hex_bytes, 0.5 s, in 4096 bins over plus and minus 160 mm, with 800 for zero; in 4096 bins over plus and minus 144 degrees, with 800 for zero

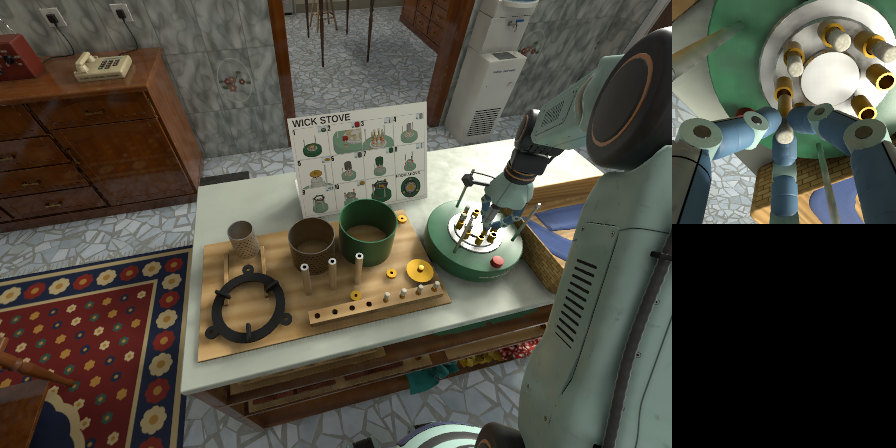R 379 561 475, 0 100 -1, 74 0 67, 7, tips 0 -11 146, 10 6 146, -10 6 146. Base. Head -12 50. Camera 1534, 0 77 64, 100 0 0

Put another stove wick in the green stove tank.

8017F4846800800800FFF8008008008008008007FD7F27FD800800800800800
